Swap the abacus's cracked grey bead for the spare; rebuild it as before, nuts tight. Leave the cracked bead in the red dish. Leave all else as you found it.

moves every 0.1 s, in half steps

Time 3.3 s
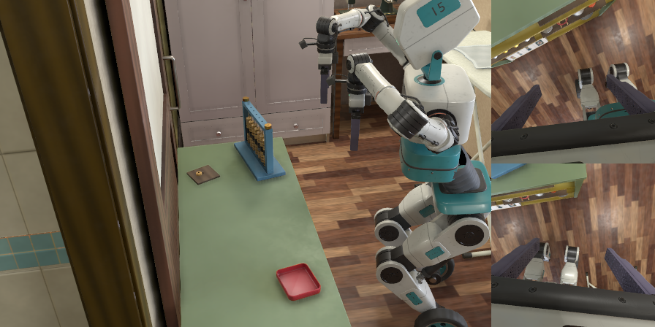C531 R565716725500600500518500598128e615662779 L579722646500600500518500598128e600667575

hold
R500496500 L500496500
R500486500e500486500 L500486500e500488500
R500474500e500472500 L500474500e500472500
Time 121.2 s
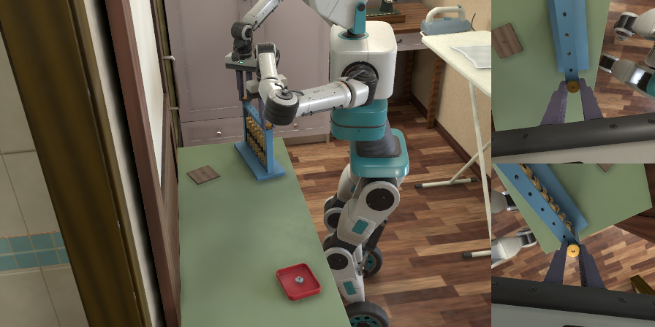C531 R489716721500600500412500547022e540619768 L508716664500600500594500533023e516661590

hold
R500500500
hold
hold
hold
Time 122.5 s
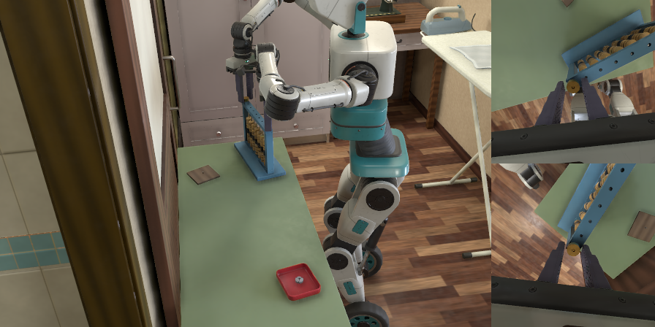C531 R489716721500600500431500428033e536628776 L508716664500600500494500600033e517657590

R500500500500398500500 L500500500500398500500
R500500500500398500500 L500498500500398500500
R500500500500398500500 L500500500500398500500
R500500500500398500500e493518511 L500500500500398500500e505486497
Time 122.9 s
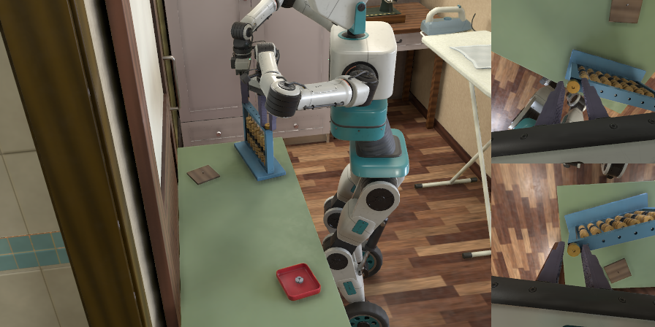C531 R489716721500600500502500400033e533634780 L508716664500600500425501566033e517655590

R500502500500398500500 L500500500500398500500
R500500498500398500500 L500500500500398502500
R500500500500398500500 L500500500500398502500
R500500500500398500500e496516509 L500500500500398500500e507484497
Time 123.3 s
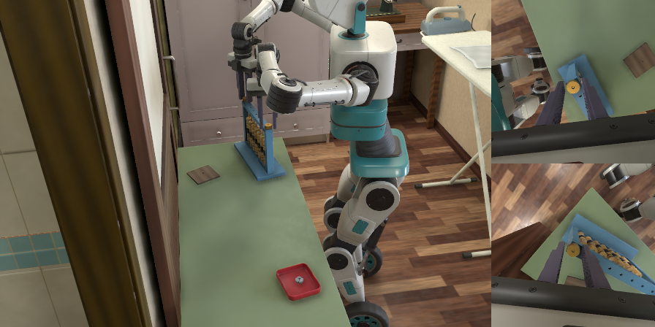C531 R489716721500600500572500431033e532639782 L508716664500600500400500494033e518652590

R500500500500398500500 L500500500502398500500
R500500500500398500500 L500498500500398500500
R500502500500398500500 L500500500500398500500
R500502500500398500500e497514505 L500500500500398500500e506484499
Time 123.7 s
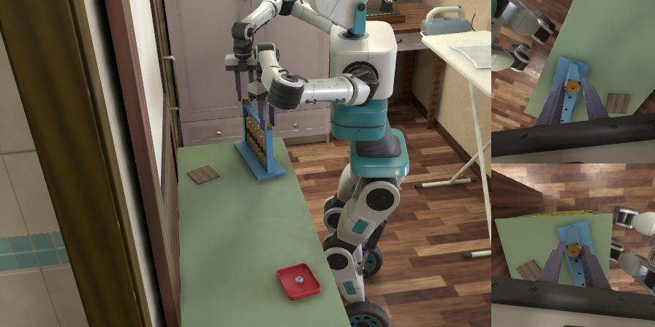C531 R489716721500600500600500502033e531643783 L508716664500600500434500425033e519649589

R500500500500398500500 L500500500500398500500
R500500500500398500500 L500498500500398500500
R500500500500398500500 L500500500500398500500
R500500500500398500500 L500500500500398500500e506482501
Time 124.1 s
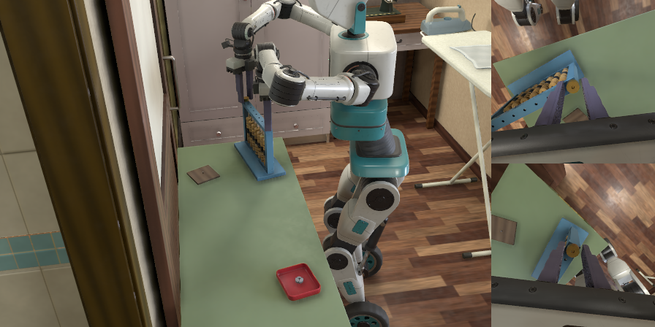C531 R489716721500600500569500572033e530646785 L508716664500600500506500400033e520646589

R500500500500398500500 L500500500500398500500
R500500500500398500500 L500500500500398500500
R500500500502398500500e498508500 L500500500500398500500
R500500500502406500500 L500498500500404500500e507480504
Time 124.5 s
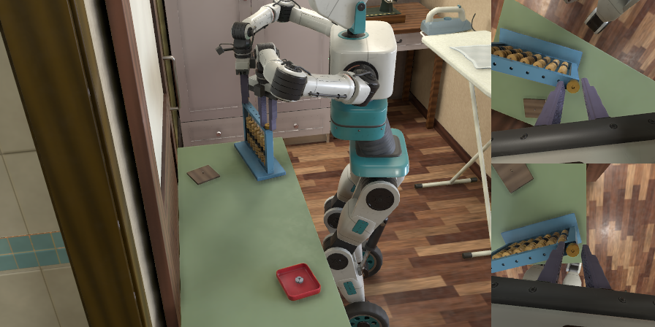C531 R489716721500600500498500600033e529650785 L508716664500600500575500434033e522643590

R500500500500442500500 L500500500500440500500
R500500500500480500500 L500500500
hold
R500500498500500500467 L500500500500500500467
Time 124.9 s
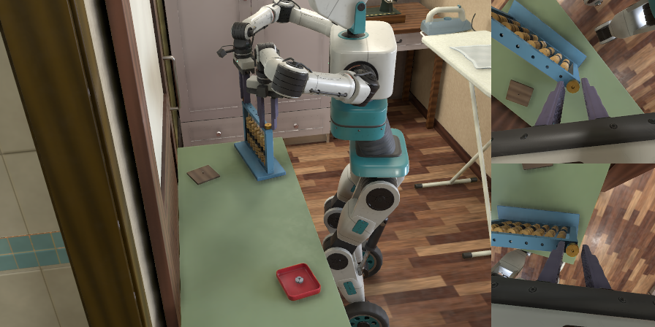C531 R489716721500600500472500596033e529650785 L508716664500600500590500456033e522641590

hold
R500500500
hold
hold
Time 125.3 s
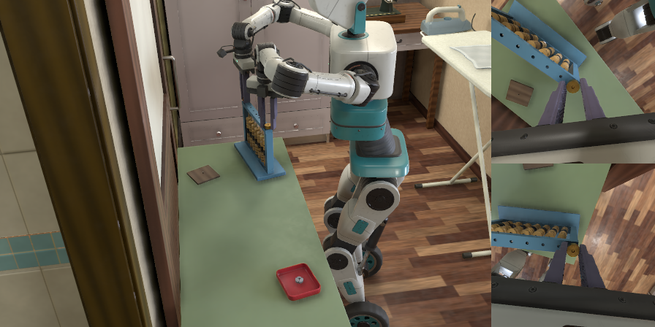C531 R489716721500600500472500596022e529650785 L508716664500600501590500456024e522641590

hold
R500500502500506500500 L500500500498508500500
R500500502500540500500 L500500500498544500500
R500500502500578500500 L500500500500580500500
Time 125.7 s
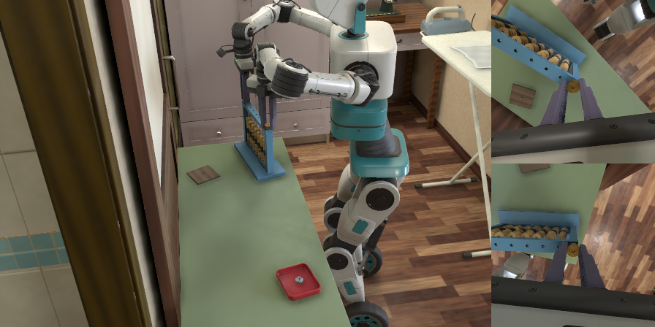C531 R489716721500600500485500599022e529650785 L508716664500600500582500443023e522642590

R500500502500594500500 L500500500500596500500
R500500502500596500500e505482497 L500500500500600500500e497512497
R500500502500596500500 L500500500500600500500
R500500502500596500500 L500500500500600500500
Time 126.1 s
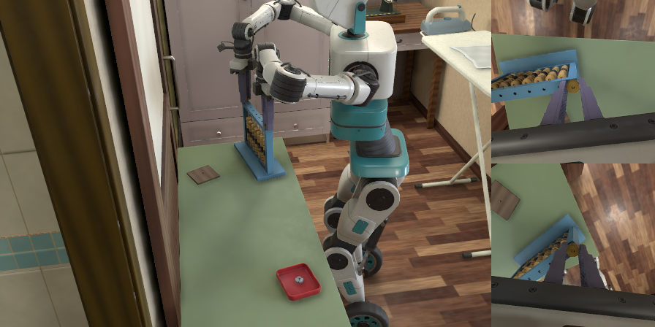C531 R489716721500600500554500584022e530647785 L508716664500600500521500402023e521645590

R500500502500596500500 L500500500500600500500
R500500502500596500500 L500500500500600500500e496512499
R500500502500596498500 L500500500500602500500
R500500502500596500500e505480495 L500500500500602500500
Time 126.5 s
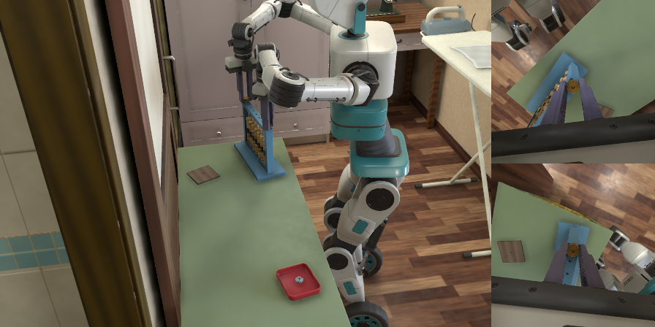C531 R489716721500600500596500527022e530644784 L508716664500600500447500415023e520648589

R500500502500596500500 L500500500500600500500
R500500502500596500500 L500500500500600500500
R500500502500596500500 L500500500500600500500e498508500
R500500502500596500500e508478494 L500500500500600500500
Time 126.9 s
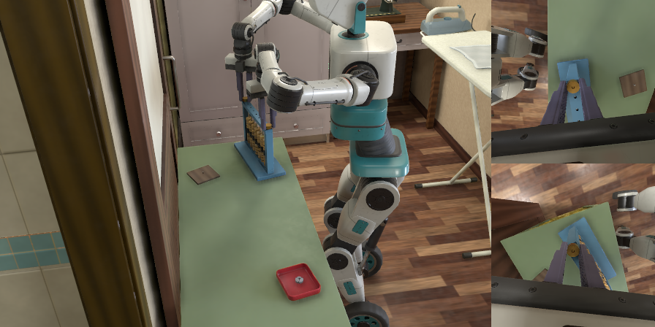C531 R489716721500600500589500455022e531640783 L508716664500600500403500476023e519651589

R500500502500594500500 L500500500500600500500
R500500502500594500500 L500500500500600500500
R500500502500596500500 L500500500500600500500
R500500502500596500500e508478492 L500500500500602500500e498508500
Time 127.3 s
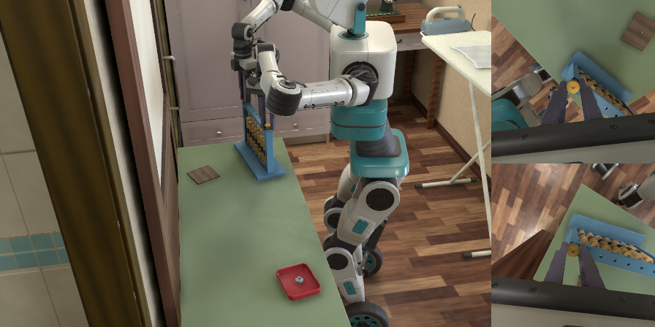C531 R489716721500600500537500407022e532636781 L508716664500600500414500550023e518654589

R500500502500596500500 L500500500500602500500
R500500502500594500500 L500500500500600500500
R500500502500594500500 L500500500500600500500
R500500502500588500511e511476488 L500500500500594500510e500506500
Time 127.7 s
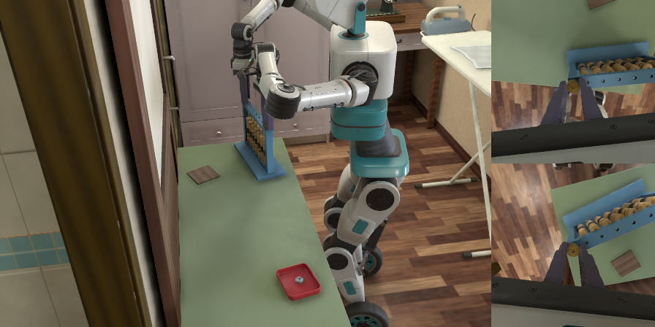C531 R489716721500600500466500406022e534632778 L508716664500600500473500596023e517657590

R500500502500556500500 L500500500500558500500
hold
L500500500500502500500
hold
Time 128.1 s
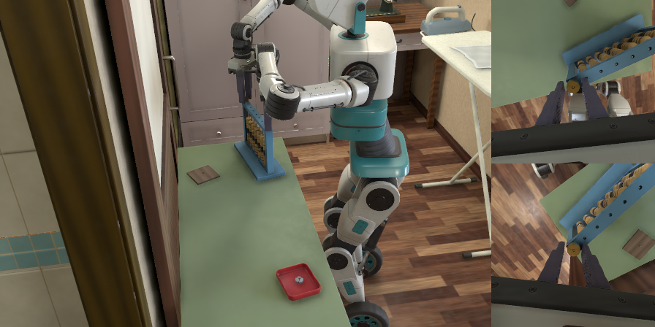C531 R489716721500600500444500417033e535630777 L508716664500600500499500600033e517657590

hold
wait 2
R500502500500456500500 L500500500500456500500
R500500500500414500500 L500500500500412500500
R500500500500400500500 L500500500500400500500
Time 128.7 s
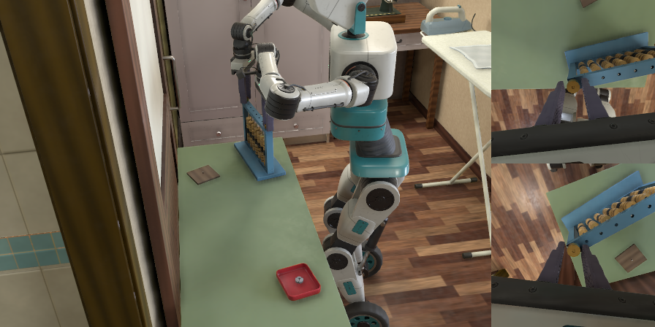C531 R489716721500600500473500404033e534632779 L508716664500600500466500594033e517656590

R500500500500406500500 L500500500500406500500e505486497
R500500500500440500500 L500500500500442500500
R500500500 L500500500500480500500
hold
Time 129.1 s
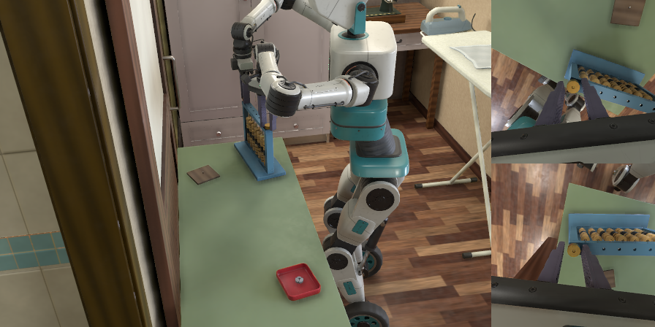C531 R489716721500600501519501402033e533635780 L508716664500600500428500570033e518654590

R500500500498500500467 L500500500500500500467
hold
hold
hold
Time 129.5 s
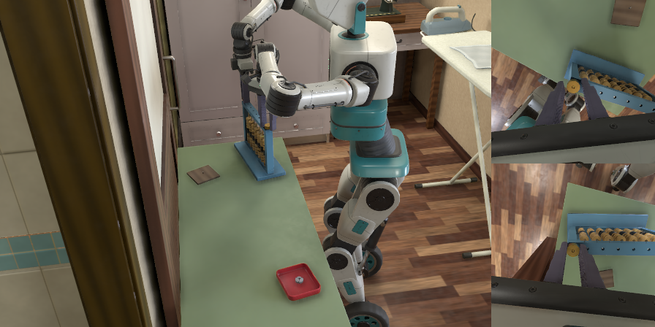C531 R489716721500600499519499402022e533635781 L508716664500600500428500570025e518654590

hold
hold
R500500502502506500500 L500500498500508500500
R500500502502526500500 L500500498500540500500
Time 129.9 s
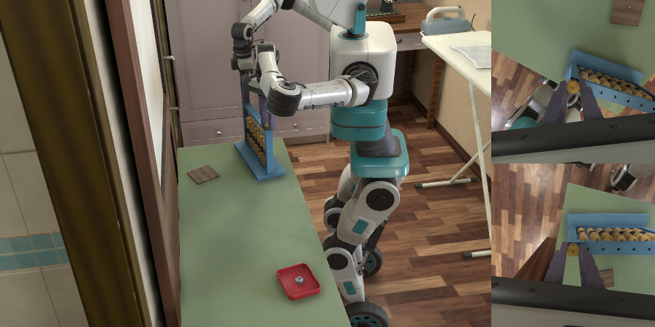C531 R489716721500600499518499402022e533635781 L508716664500600500430500571023e518655589

R500500502502546500500 L500500500500576500500
R500500502502554500500e505482489 L500500500500592500500
R500500502502558500500 L500500500500594500500
R500500502502558500500 L500500500500594500500e498508500
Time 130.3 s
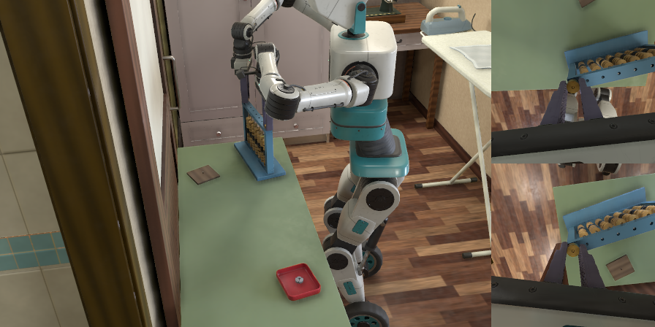C531 R489716721500600499479499402022e534632779 L508716664500600500487500599023e517657590

R500500502502558498500 L500500500500592500500
R500500502502562498500 L500500500500584500500
R500500502502568498500 L500500500500576500500e500502500
R500500502502560498500 L500500500500562500500
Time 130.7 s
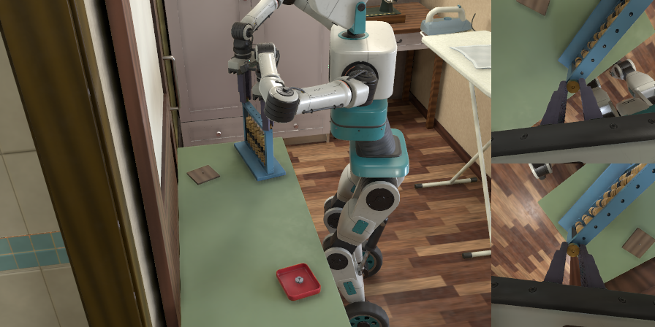C531 R489716721500600499436499423022e535629778 L508716664500600500549500587023e517658590

R500500502502546498500 L500500500500548500500
R500500502500528498500 L500500500500528500500
L500500500500512500500
hold
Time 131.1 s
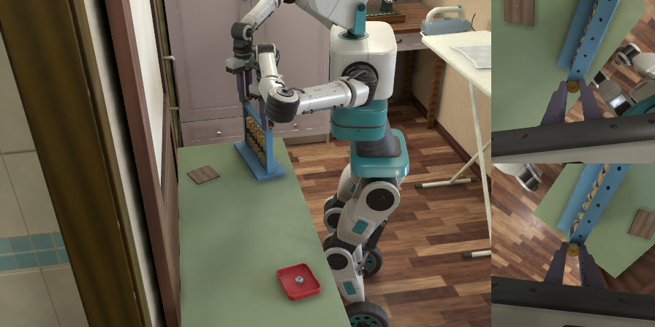C531 R489716721500600499421500438022e536628777 L508716664500600500566500575023e516659590

hold
R500500502502526500500
R500500502502546500500
R500500502500534500500
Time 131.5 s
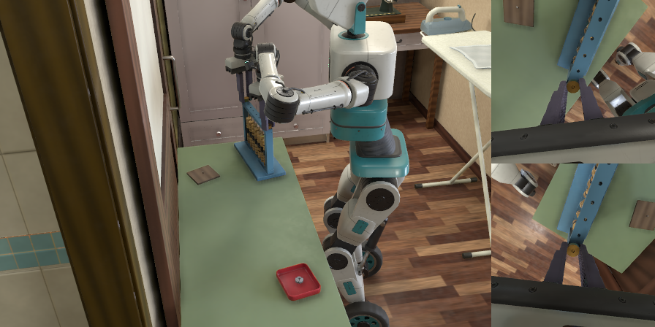C531 R489716721500600500412500452022e536627776 L508716664500600500566500575023e516659590

R500500502500514500500
hold
hold
R500500502500504500522 L500500500500502500521
hold
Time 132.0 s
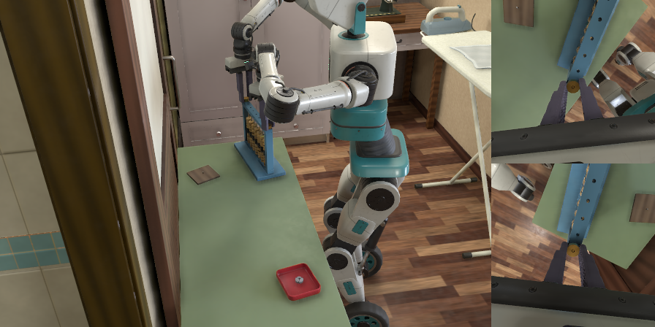C531 R489716721500600499410500456022e536627776 L508716664500600500566500575023e516659590

hold
hold
hold
hold
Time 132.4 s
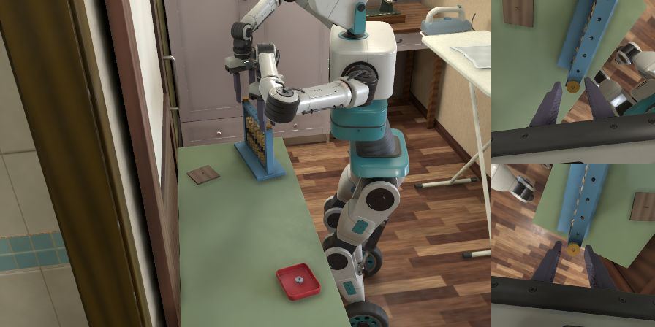C531 R489716721500600500409500458044e536627776 L508716664500600500567500574044e516659590

R500494498 L500494500
R500484498 L500484500
R504466501e511480496 L502466498
R507442504 L507444495
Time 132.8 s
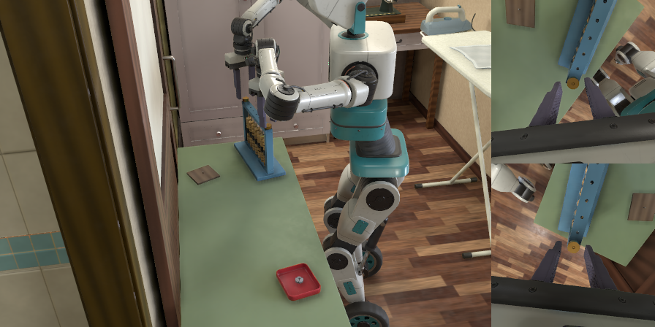C531 R489710721500600500409500458044e538624775 L509710663500600500567500574044e517657590

R527436508500500500526 L524436485500500500526
R558448515 L552448471
R576462519 L566462460
R575472521 L567472458
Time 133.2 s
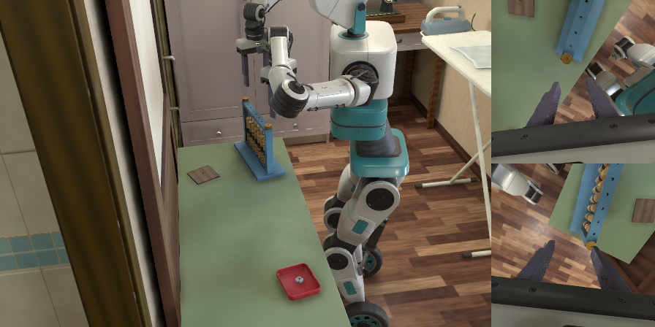C531 R502700725499600499409499458070e547617782 L520699656499600500567500574061e522653585

R562482518 L555482465
R541490511 L536490477e523490481
R521494505 L519494488
R508498502
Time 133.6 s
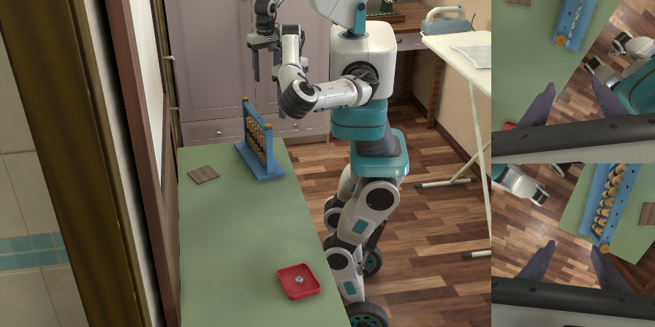C531 R510697727499600499409499458070e553615787 L527697652499600500567500574070e527651580

hold
hold
hold
hold
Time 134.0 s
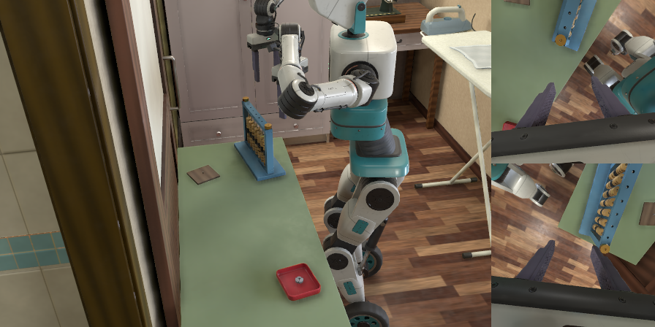C531 R510697727500600499409500458070e553615787 L527697652500600500567500574070e527651580

hold
hold
hold
hold
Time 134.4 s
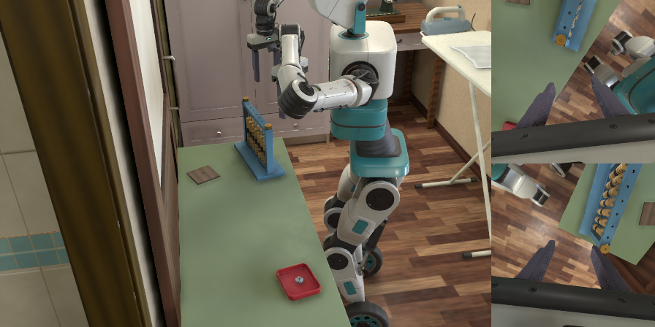C531 R510697727500600499409500458070e553615787 L527697652500600500567500574070e527651580

hold
hold
hold
hold
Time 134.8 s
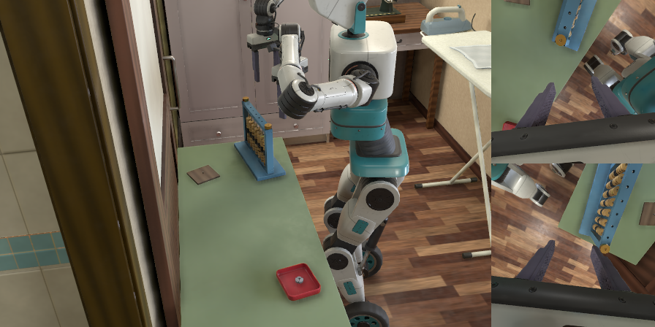C531 R510697727500600499409500458070e553615787 L527697652500600500567500574070e527651580

done
